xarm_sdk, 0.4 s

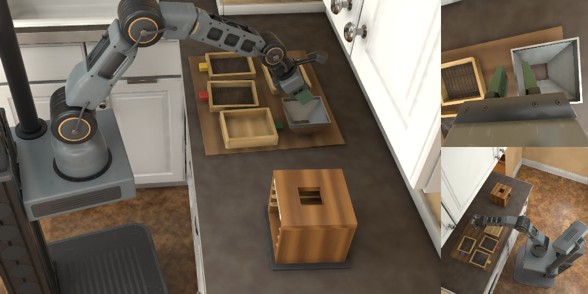R 670 -69 89, 58 -12 -80, -20 -98 0, 30. Base. Camera 42 -1103 1043, 25 67 -70, 95 -32 3
arm.set_servo_cartesian([670.1, -69.3, 88.9, -179.9, -36.6, -11.6])
arm.set_gripper_position(271)
base.move(0.0, 0.0, 0.0)

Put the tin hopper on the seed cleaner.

arm.set_servo_cartesian([670.1, -69.3, 85.8, -179.8, -36.7, -11.6])
arm.set_gripper_position(0)
